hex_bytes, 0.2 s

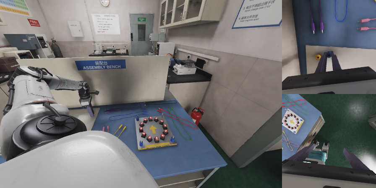R 311 51 -65, 0 100 0, 59 0 -81, 128. L -398 545 563, 0 100 -1, 31 -1 -95, 18. Base. Head 54 32. Camera 576, 0 53 85, 100 0 0

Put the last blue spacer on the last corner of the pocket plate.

8008008008008008000008008007CD800800800FF0800800800800800
